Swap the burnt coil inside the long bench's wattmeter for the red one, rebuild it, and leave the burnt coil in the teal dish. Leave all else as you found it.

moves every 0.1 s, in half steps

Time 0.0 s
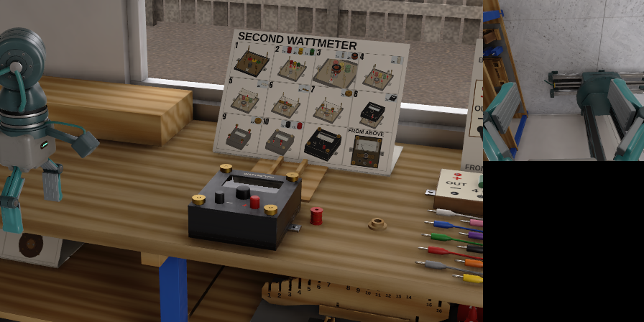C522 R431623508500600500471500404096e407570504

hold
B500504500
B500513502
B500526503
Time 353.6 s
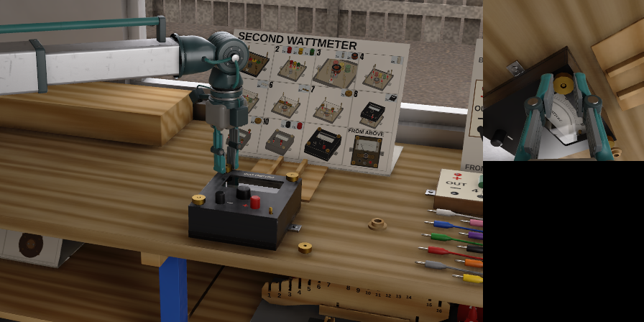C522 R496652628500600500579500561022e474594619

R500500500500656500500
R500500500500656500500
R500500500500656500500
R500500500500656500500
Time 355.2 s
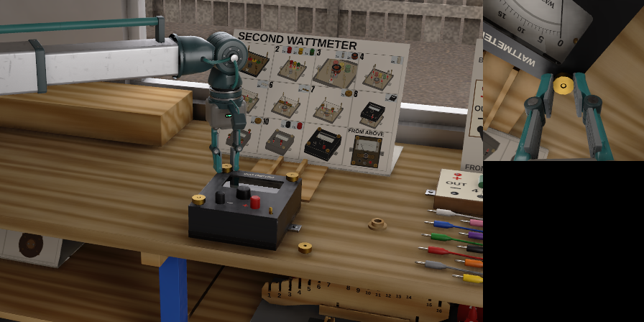C522 R496652628500600500402500479022e473594619

R500500500500658500500
R500500500500656500500
R500500500500648500511
R500500500500610500500
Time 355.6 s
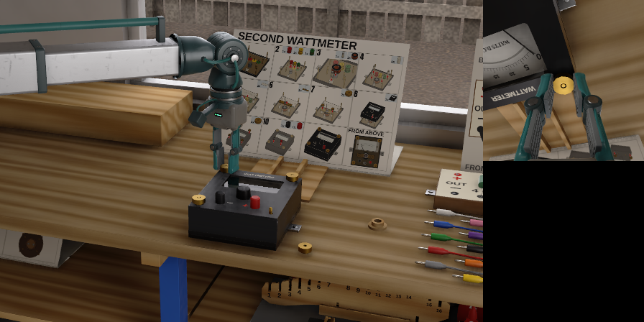C522 R496652628500600500422500563022e473594619

R500500500500558500500
R500500500500478500500
R500500500500412500500
R500500500500368500500
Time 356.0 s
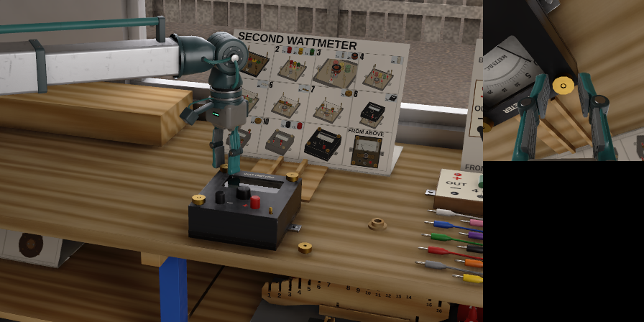C522 R496652628500600500426500568033e473594619

R500500500500350500500
R500500500500346500500
R500500500500344500500
R500500500500344500500
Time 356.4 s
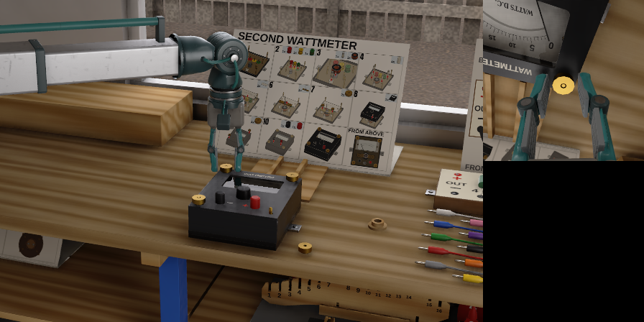C522 R496652628500600500401500488033e473594619

R500500500500344500500
R500500500500344500500
R500500500500344500500
R500500500499344501500
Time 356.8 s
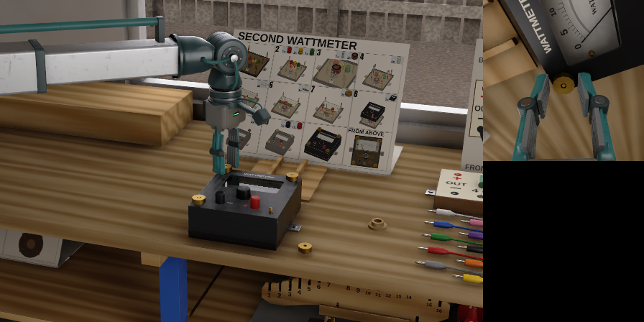C522 R496652628501600500438500421033e473594619

R500500500499344501500
R500500500500344500500
R500500500500344500500
R500500500500344500500
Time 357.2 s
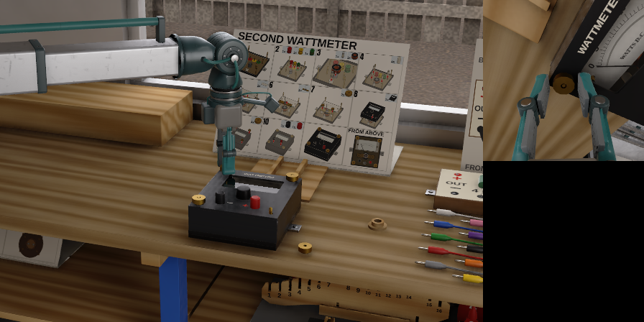C522 R496652628500600500523500403033e473594619

R500500500500344500500
R500500500500342500500
R500500500500342500500
R500500500500344500500
